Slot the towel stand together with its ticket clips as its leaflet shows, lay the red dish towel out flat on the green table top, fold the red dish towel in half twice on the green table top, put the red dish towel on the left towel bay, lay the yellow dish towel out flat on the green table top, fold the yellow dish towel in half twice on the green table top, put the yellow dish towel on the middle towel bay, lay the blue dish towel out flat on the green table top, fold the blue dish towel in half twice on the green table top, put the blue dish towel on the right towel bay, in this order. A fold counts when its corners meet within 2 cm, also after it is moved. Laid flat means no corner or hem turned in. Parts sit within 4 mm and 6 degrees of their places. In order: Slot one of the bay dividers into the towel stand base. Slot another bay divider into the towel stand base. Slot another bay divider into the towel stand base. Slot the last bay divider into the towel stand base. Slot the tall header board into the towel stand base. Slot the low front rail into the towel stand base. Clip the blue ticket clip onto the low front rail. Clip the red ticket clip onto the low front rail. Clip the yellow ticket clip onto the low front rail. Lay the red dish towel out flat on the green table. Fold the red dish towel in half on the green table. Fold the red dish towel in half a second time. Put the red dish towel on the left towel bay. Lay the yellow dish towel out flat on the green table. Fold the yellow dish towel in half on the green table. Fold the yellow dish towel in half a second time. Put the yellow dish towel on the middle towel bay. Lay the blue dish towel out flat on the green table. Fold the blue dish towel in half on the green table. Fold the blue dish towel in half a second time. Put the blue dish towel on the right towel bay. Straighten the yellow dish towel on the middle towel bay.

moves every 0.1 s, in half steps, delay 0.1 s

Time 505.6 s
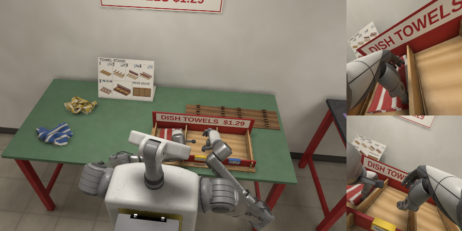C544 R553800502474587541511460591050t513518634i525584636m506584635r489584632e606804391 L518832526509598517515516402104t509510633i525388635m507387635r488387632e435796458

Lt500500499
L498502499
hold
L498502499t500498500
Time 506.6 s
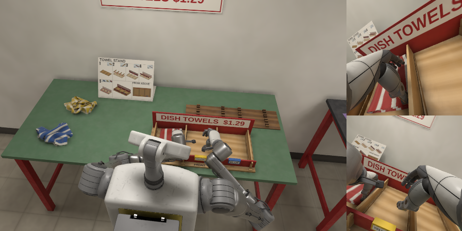C544 R553800502474587541511460591050t513518634i525584636m506584635r489584632e606804391 L519833526509598516515515402104t509509633i525388635m507387635r488387632e436796458

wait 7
L498504499
hold
L498502499
hold
hold
L497498501
L496494500
L496486500
L493476500
L488468500501502498500t500501500
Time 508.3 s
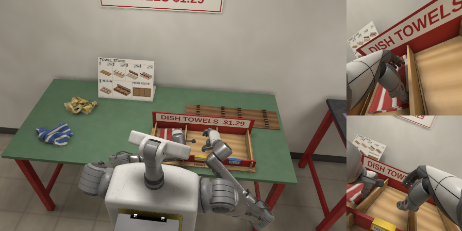C544 R553800502474587541511460591050t513518634i525584636m506584635r489584632e606804391 L518832526509598517515515402103t509507633i525388635m507387635r488387632e435796459

L485466498501504498500t499503500
L471462498503506499500t499504499
L458458497504508500500
L449456496505510499500e439490509
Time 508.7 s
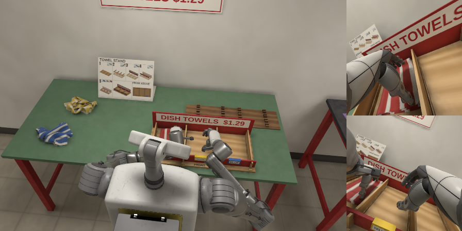C544 R553800502474587541511460591050t513518634i525584636m506584635r489584632e606804391 L515825526510598518512516402104t509509633i525388635m507387635r488387632e431795460

L446456494504512498500e433486508
L446456494504512498500e437486505
L450458495503510499500
L463468497503508499500
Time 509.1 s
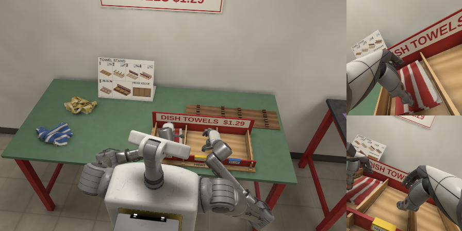C544 R552800502474587541511460591050t513518634i525584636m506584635r489584632e606804390 L505816525513597520505519402104t509510633i525388635m507387635r488387632e417793461

L476480498503506499500
L488490498
hold
L498498499
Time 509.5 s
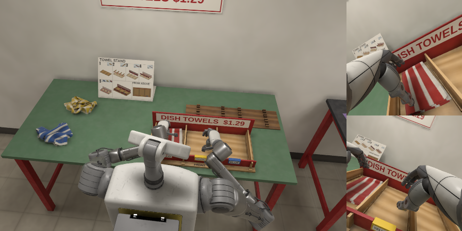C544 R552800502474587541511460591050t513518634i525584636m506584635r489584632e606804390 L499811525515597521500522402104t509510633i525388635m507387635r488387632e410792460

hold
hold
B501503500
B502509500
B504517500
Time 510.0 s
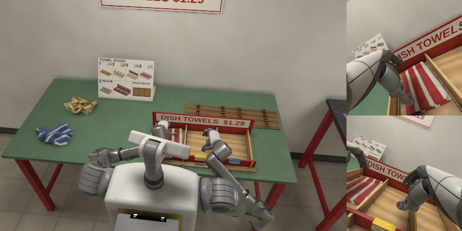C544 R552800502474587541511460591050t513518634i525584636m506584635r489584632e605804391 L498810525514597521500522402104t509510633i525388635m507387635r488387632e410792461

B505524500
B507530500
B508536500
B509542500
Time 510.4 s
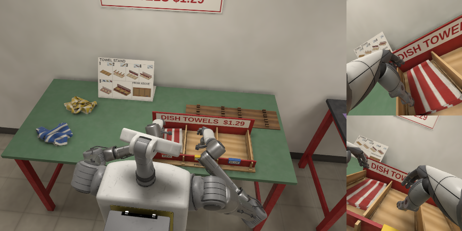C544 R543800506474587541511460591050t513518634i525584636m506584635r489584632e596804394 L489811528514597521500521402104t509510633i525388635m507387635r488387632e401792464

B510547500
B512552500
B513556500
B513561500
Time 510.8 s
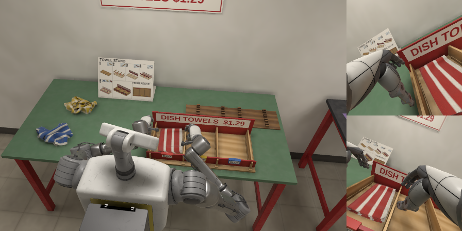C544 R524800512474587541511460591050t513518634i525584636m506584635r489584632e577804401 L470810535514597521500522402104t509510633i525388635m507387635r488387632e382792470

B514564500
B515567500
B515569500
B515571500
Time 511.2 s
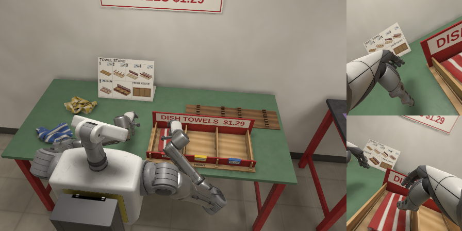C544 R497800522474587541511460591050t513518634i525584636m506584635r489584632e551804410 L443810544515597521500522402104t509510633i525388635m507387635r488387632e355792480

B516571501
B516571501
B516571500
B515570500
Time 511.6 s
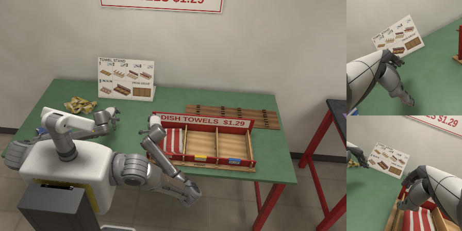C544 R467800532474587541510460591050t513518634i525584636m506584635r489584632e521804420 L413811555515597521500521402104t509510633i525388635m507387635r488387632e326792490

B515568500
B514565500
B514562500
B513558500
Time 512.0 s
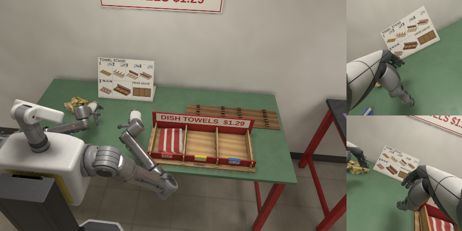C544 R442800541474587541510460591050t513518634i525584636m506584635r489584632e492804430 L388811564515597521500521402104t509510633i525388635m507387635r488387632e297792500

B512554500
B511549500
B510544500
B508539500
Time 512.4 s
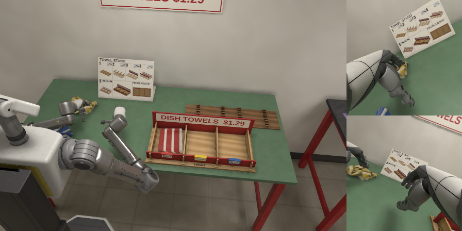C544 R416800550474587541510460591050t513518634i525584636m506584635r489584632e470804438 L362811573515597521500521402104t509510633i525388635m507387635r488387632e274792508

B507533500
B506526500
B504519500
B502512500
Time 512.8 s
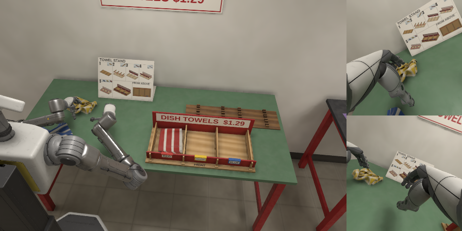C544 R402800555474587541510460591050t513518634i525584636m506584635r489584632e455804443 L348811578515597521500521402104t509510633i525388635m507387635r488387632e260792513

B501506500
hold
hold
hold
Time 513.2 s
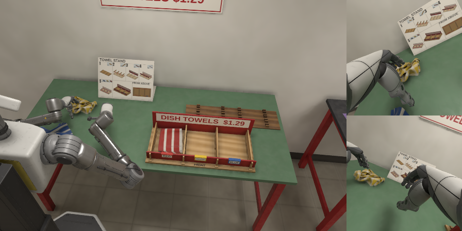C544 R399800556474587541510460591050t513518634i525584636m506584635r489584632e452804444 L345811579515597521500521402104t509510633i525388635m507387635r488387632e257792514

hold
hold
R492500509499498497500t500498500i500502500m500502500r500502500 L494498499t501494501i500504501m500503500r500503500
R489504524497494494500t499494500i500506500m500506500r500506500 L488496500500502500500t501490501i500508500m500507500r500506500
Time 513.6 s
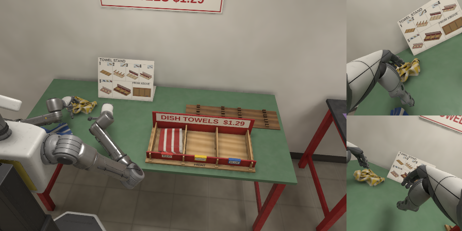C544 R399800556474587541510460591050t513518634i525584636m506584635r489584632e452804444 L345811579514597521500521402104t509510633i525388635m507387635r488387632e257792514

R480510544494490490500t499493500i500507500m500507500r500507500 L478496501t502488501i500511500m500510500r500509500
R471514562494484487500 L470494504500504500500t502489500i500511500m500511500r500510500
R466516575490482485500m500502500 L464494502502504501500t501495500i500510500m500511500r500511500
R464518583489480482500 L462492501502504501500t501496500i500505500m500505500r500510500
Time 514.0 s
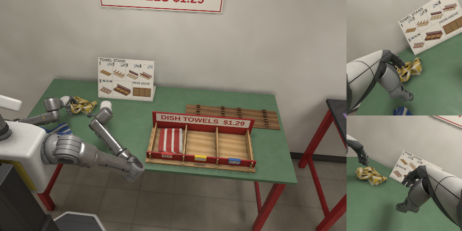C544 R395803565477590536501463593063t512512634i525590636m506590635r489591632e452801455 L341810579515597521499521402083t511498634i525400635m507397635r488396632e253791513

R461518584489478482500 L461492503500504500500t501496500i500504500m500505500r500504500
R461518584491478483500 L461492503500506500500i499500500m500501500r500503500
R462518587491480483500 L461492503502506501500t500492500i500503500m500502500e460484498
R460520586491480483500 L461492503502504501500t500499500i500501500m500502500
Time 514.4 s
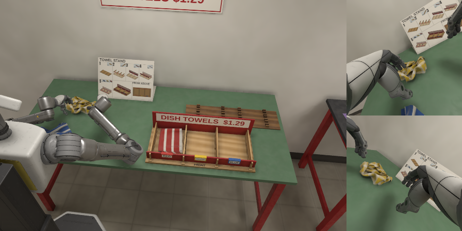C544 R387808583484595525482472594064t512511634i525591636m506591635r489591632e449792477 L333809580515597521495522403071t512492634i525406635m506404635r488404632e245790511

R460522583492478482500 L463492504500504500500t500501500
R459526580493480480500 L464492502500506500500
R458530577497480482500 L467494502500506500500
R457534575498480483500 L468496503499506502500
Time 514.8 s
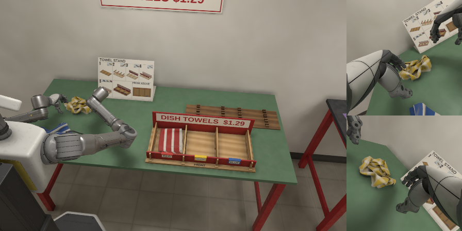C544 R380813599493598517466481592064t512511634i525591636m506591635r489591632e439782496 L326808581515597521492523403068t512491634i525407635m506406635r488406632e237787510

R456536574501480482500 L471494502500508500500
R455538571501480482500 L471492502500508500500
R457540563503482483500 L474494501500506500500
R465538554502486485500 L477496500500506500500
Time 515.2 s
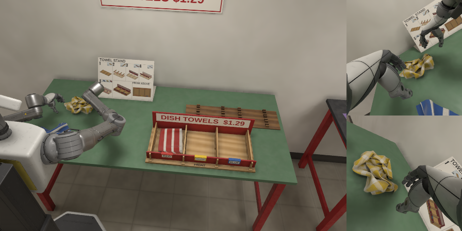C544 R370822617505599515449490585064t512511634i525591636m506591635r489591632e422774510 L319807582516597520486522404069t512492634i525407635m506406635r488406632e230784507

R477536535501490489500 L484496500
R489532519503494495500 L492496498
R496534507
R500534500 L501498498
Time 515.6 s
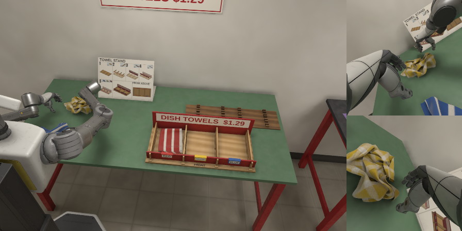C544 R365830626511598516442494581064t512511634i525591636m506591635r489591632e407769517 L315806582517597519483522404069t512492634i525407635m506406635r488406632e226783506

R499530497 Le498492503
R502524497
R500518496
R500510496
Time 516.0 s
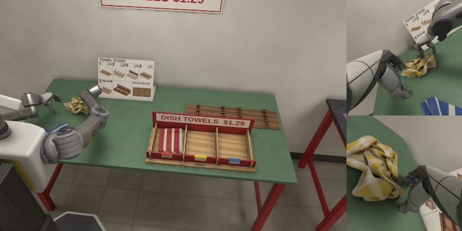C544 R364837627511598517442493581064t512511634i525591636m506591635r489591632e401770517 L315806582516597519483522404069t512492634i525407635m506406635r488406632e225781506

R502502497
hold
R501498494
hold
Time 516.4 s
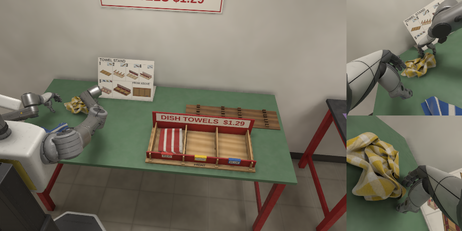C544 R364839627511598517442493581064t512511634i525591636m506591635r489591632e399771517 L315806582516597519483522404069t512492634i525407635m506406635r488406632e225782506

hold
hold
R502496492
R505496491t500500499 L502498497
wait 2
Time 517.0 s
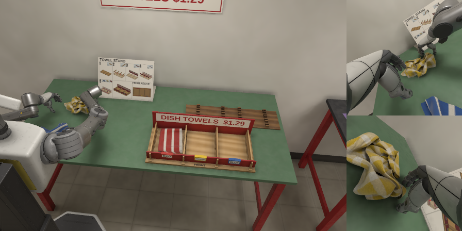C544 R365839626511598517442493581064t512511634i525591636m506591635r489591632e401771516 L315806582517597519483522404069t512492634i525407635m506406635r488406632e225782506

hold
R501498494t500503501i500498500m500497500r500498500
Rt501506501i500496500m500495500r500495500
R500498496i500496500m500495500
R499498495i500495500m500495500r500495500
Rt501504500i500495500m500495500r500495500
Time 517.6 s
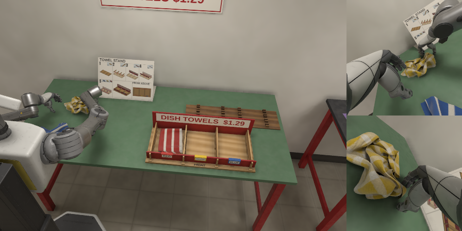C544 R365839626511598517442493581056t513515634i525587636m506586635r489587632e401771516 L315806582516597519483522404069t512492634i525407635m506406635r488406632e225782506

Ri500495500m500495500r500495500
R500500496500500500500t501504500i500494500m500495500r500495500
Rt501504500i500494500m500495500r500495500
R499500495t501505500i500494500m500495500r500494500
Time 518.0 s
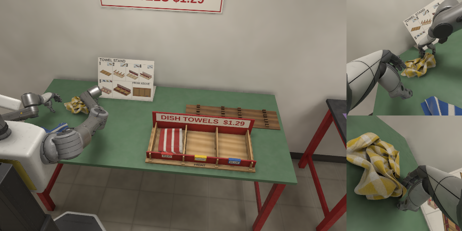C544 R365839626512598517442493581048t513517634i525582636m506580635r489582632e400771516 L315806582516597519483522404069t512492634i525407635m506406635r488406632e225782506

Rt501505500i500494500m500495500r500494500
Rt501506500i500494500m500495500r500494500
Ri500494500m500495500r500494500
Rt501507500i500494500m500495500r500494500
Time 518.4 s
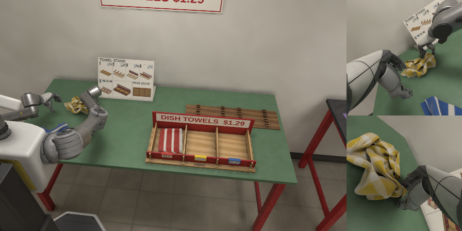C544 R364839626512598516442494581038t513520635i525574636m506574635r489574632e400771517 L315806582516597519483522404069t512492634i525407635m506406635r488406632e225782506

Rt501507500i500494500m500495500r500494500
Rt501507500i500494500m500495500r500494500
Rt501508500i500493500m500495500r500494500
Rt501508500i500493500m500495500r500494500
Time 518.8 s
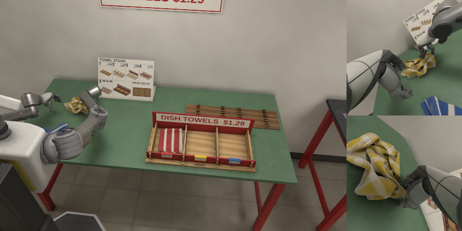C544 R364839626512598516442494581026t514525635i525567636m506568635r489567632e400771517 L315806582516597519483522404069t512492634i525407635m506406635r488406632e225782506

Rt501508500i500493500m500495500r500494500
Rt501509499i500493499m500495500r500494500
Rt502509499i500493499m500495500r500494500
Rt501509499i500493499m500495500r500494500
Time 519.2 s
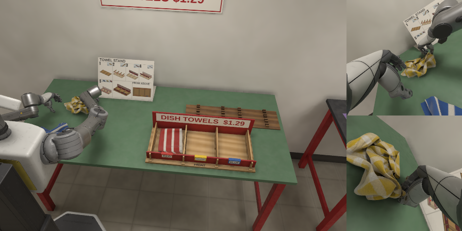C544 R364839626512598516442494581014t515531635i525559636m506563636r489560632e400771517 L315806582516597519483522404069t512492634i525407635m506406635r488406632e225782506

Rm500494500r500494499
Rt501506500m500494500
Rt501506500m500494500
Rt501507499r500499500
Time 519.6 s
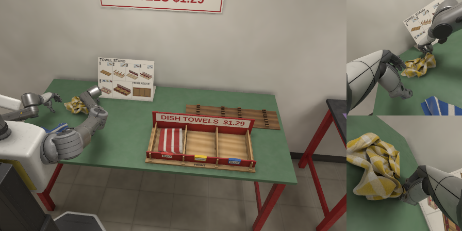C544 R364839626512598517442493581000t516538635i526553635m506555636r489552631e400771516 L315806582516597519483522404069t512492634i525407635m506406635r488406632e225782506

Rt502509499m500496499
Rt502512497i498494498m500496498
Rt503524491i496487495m500493496
Rt505535484i494481491m499489493
Rt505537482i493480490m499488493
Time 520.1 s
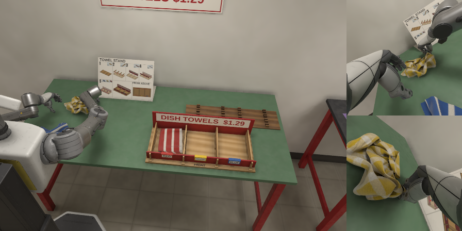C544 R364839626512598517442493581000t517540636i526553636m507554637r489552631e400771516 L315806582516597519483522404069t512492634i525407635m506406635r488406632e225782506

Rt505535483
R503496495t504534483
R504490493t504534484m499496498
R506482490t504530486i493481491m499497498
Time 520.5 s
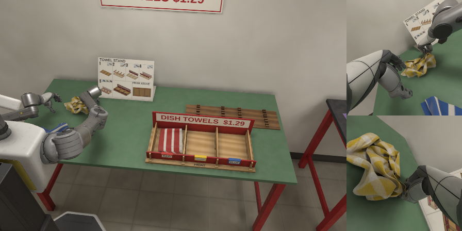C544 R364839626512598517442493581000t517543634i527554636m507546632r489552631e400771516 L315806582517597519483522404069t512492634i525407635m506406635r488406632e225782506

R509474489t502522491i494486494m499499500
R511468488t502516494i495488495m499501501
R513466485t502516494
R518468480t502516495e541496493
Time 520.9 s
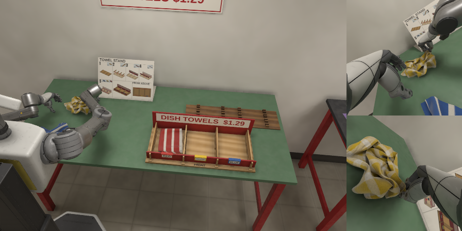C544 R366834625512598517442493581000t517544634i525556636m506546632r489552631e406772515 L315806582517597519483522404069t512492634i525407635m506406635r488406632e225782506

R523472476501502503500t502518493i497485494e548500488
R530474471501502505500t502518493
R536474465501502505500t502521492i495484494m500499500
R540474463501504505500t503523490i493483493m500498499
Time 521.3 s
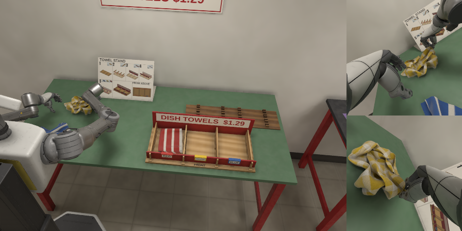C544 R370828621510598518442491581000t517544634i528556636m506547633r489552631e418773512 L315806582517597519483522404069t512492634i525407635m506406635r488406632e225782506

R539476465502504508500t503526488i493481492m500497498
R536478465500504507500t504530486i497477490m500497499
R531482470500504504500t504534484i498475489m500498499 L501498498
R524484479501502503500t504532484
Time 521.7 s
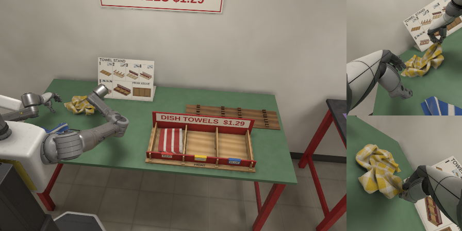C544 R378824614507598519445488583000t517544634i524557636m506544631r489552631e431775506 L315806582517597519483522404069t512492634i525407635m506406635r488406632e225782506

R515490486501502503500t503529486i494479490m499499499
R508494491t502521491i496483493m500501501
Rt501515495i496487495m500503502
Rt501514495
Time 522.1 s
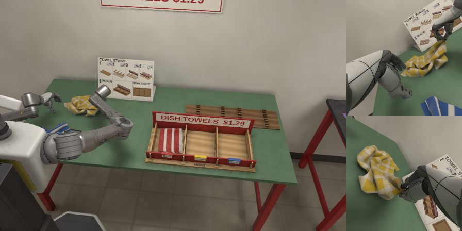C544 R382821610505598519447486584000t518546634i529555636m505544631r489552631e436776503 L315806582516597519483522404069t512492634i525407635m506406635r488406632e225782506

Rt501514495
Rt501513495
Rt501514495
R498498499t501514495
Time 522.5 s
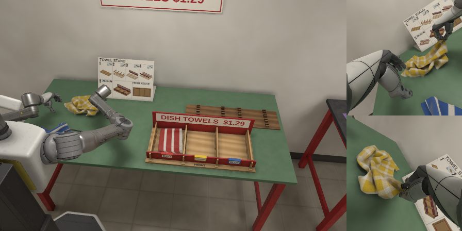C544 R382821610505598519447486584000t518546634i527557637m506545632r489552631e436776503 L315806582516597519483522404069t512492634i525407635m506406635r488406632e225782506

R499498502t501514495
Rt501514495
Rt501514495
R499498497t501514495
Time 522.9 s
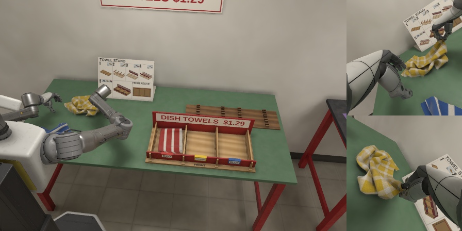C544 R382821611505598519447486584000t518546634i527557637m506545632r489552631e435776503 L315806582516597519483522404069t512492634i525407635m506406635r488406632e225782506

Rt501514495
R502498497t501514495
R509498492t501514495
R520496486499502502500t501514495
R533496478498504503500t501513495
R545496473498504503500t501513495
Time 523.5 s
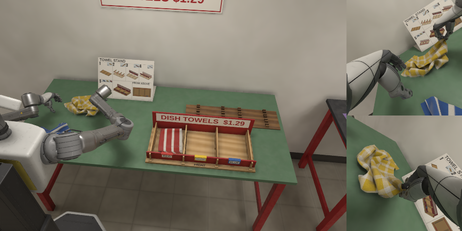C544 R384821610504598519448486584000t518546634i527557637m506545632r489552631e437776502 L315806582516597519483522404069t512492634i525407635m506406635r488406632e225782506

R555496469497504505500t501513495
R559496465497504505500t501513495
R560494463499506506500t501514495
R559498462497506505500t501514494i496485494
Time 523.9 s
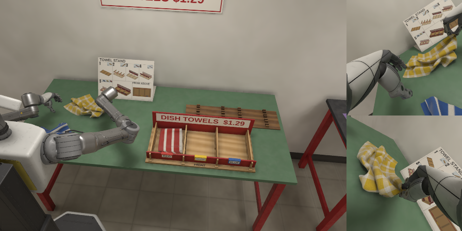C544 R395821604502599517451486586000t518546634i527557637m506545632r489552631e446776495 L315806582516597519483522404069t512492634i525407635m506406635r488406632e225782506

R557498461495506504500t501514495
R555498460495506504500t501513495
R553500456496508502500t501513495
R552498454496508502500t501513495i494487495
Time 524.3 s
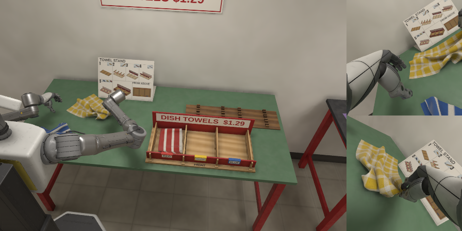C544 R406821597499599515455486588000t518546634i529556636m506545632r489552631e456776486 L315806582516597519483522404069t512492634i525407635m506406635r488406632e225782506

R552500454495506504500t501514495e539486460
R552500454495506504500t501514495e536484461
R550500453496506502500t501513495e533488459
R547500453496506502500t501513495e531488458
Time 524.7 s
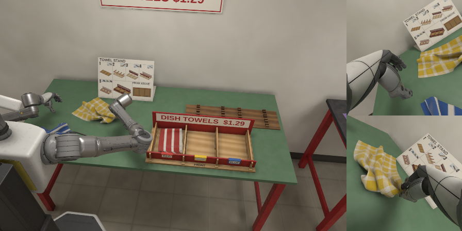C544 R418821588497599512460488591000t518546634i528556636m506545632r489552631e465774476 L315806582516597519483522404069t512492634i525407635m506406635r488406632e225782506

R547502451495508501500t501513495
R545502450496508500500t501513495
R541502448496506500500t501513495
R540502447496506500500t501513495
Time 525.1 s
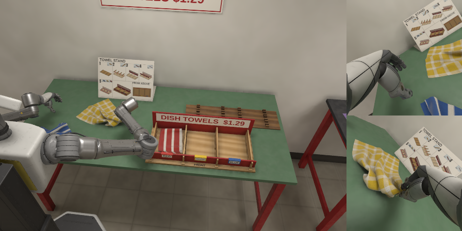C544 R429822576497600509466490593000t518546634i528556636m506545632r489552631e472772466 L315806582516597519483522404069t512492634i525407635m506406635r488406632e225782506

R536502449498506499500t501513495
R529502457498504499500t501513495
R521500468498502499500t501513495
R512500479498502499500t501513495
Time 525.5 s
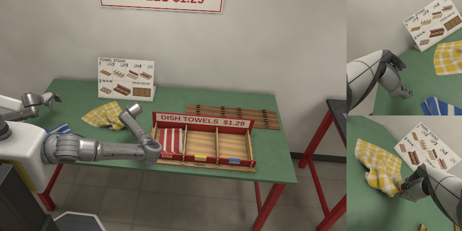C544 R438822566498600508469492595000t518546634i528556636m506545632r489552631e477769455 L315806582516597519483522404069t512492634i525407635m506406635r488406632e225782506

Rt501514495
Rt501513495
Rt501513495
Rt501513495
Rt501514495
